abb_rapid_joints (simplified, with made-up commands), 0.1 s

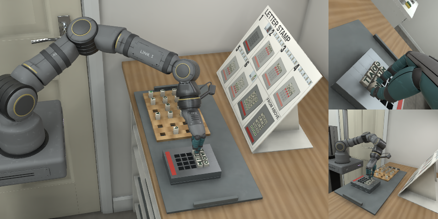R joints -37 66 -78 83 32 60 60, 536 -168 60, 0 0 -100, -1 -100 0, 4, tips 12 26 105, 13 48 107, 5 37 53. Torso joints 534. Base. Camera 232 -1017 913, 19 76 -63, 98 -22 3
MoveAbsJ [-37.2,65.8,-78.0,83.0,32.3,60.0,59.7], v10, fine, tool0;
g_MoveTo 3.7;
Set_thumb [12.2,26.4,105.3];
Set_index [13.4,48.0,106.6];
Set_middle [5.4,37.4,53.1];
Set_torso [533.8];
Set_base [0.0,0.0,0.0];

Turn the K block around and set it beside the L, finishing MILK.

MoveAbsJ [-37.2,65.8,-77.9,83.1,32.4,59.9,59.7], v10, fine, tool0;
g_MoveTo 4.6;
Set_thumb [12.3,25.5,104.7];
Set_index [13.4,49.9,106.1];
Set_middle [5.4,37.5,52.9];
Set_base [0.2,0.0,0.0];
